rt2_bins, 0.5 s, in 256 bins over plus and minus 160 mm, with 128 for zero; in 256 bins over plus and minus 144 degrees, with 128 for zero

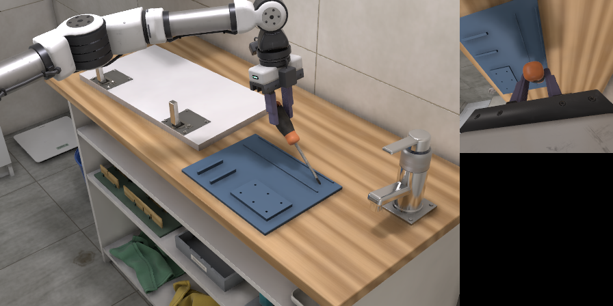R 937 35 125, 5 -15 -99, 95 32 0, 32. Camera 481 -944 778, 27 78 -57, 94 -35 -4

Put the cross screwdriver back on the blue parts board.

0 119 152 72 134 130 128 192
